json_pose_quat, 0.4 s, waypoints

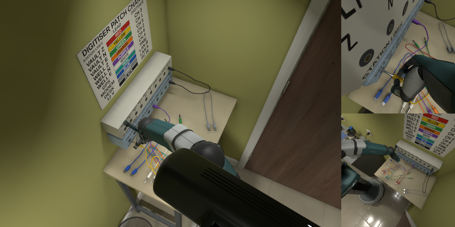R 280 611 970, -50 32 -80, 84 -2 -54, 1, tips 18 35 106, 18 57 108, 7 44 63. Base. Camera -107 192 2004, 49 29 -82, 46 -89 -4
{"arm": {"position": [0.280, 0.611, 0.970], "rotation": [0.304, -0.708, -0.632, 0.084], "gripper": 0.001, "thumb": [0.018, 0.035, 0.106], "index": [0.018, 0.057, 0.108], "middle": [0.007, 0.044, 0.063]}, "base": [0.000, 0.000, 0.000]}

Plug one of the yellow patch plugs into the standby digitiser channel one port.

{"arm": {"position": [0.281, 0.620, 0.968], "gripper": 0.000, "thumb": [0.020, 0.051, 0.097], "index": [0.022, 0.041, 0.098]}}
